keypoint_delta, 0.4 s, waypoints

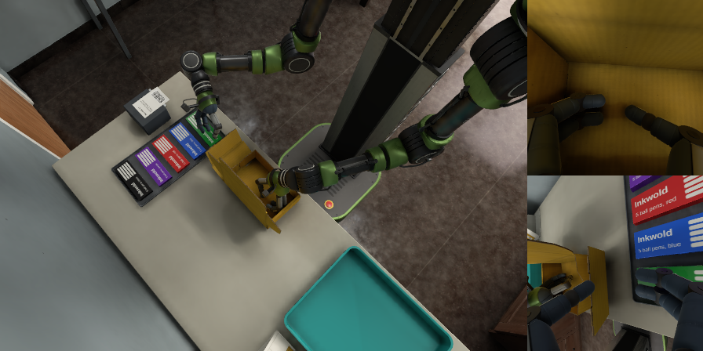R -169 1044 511, 4 77 -63, -57 54 62, 50, tips 0 -34 131, 12 33 132, -12 33 132. L 25 1137 297, -36 87 -33, -66 1 75, 24, tips 0 21 129, 12 -20 130, -12 -21 126. Base. Camera 1943, 2 94 33, 100 -2 0

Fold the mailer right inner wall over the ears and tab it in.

R508554483503497497498503502t500500500i500500500m500500500 L503511500495499507501500500t500503501i500499500m500499509 B500500500
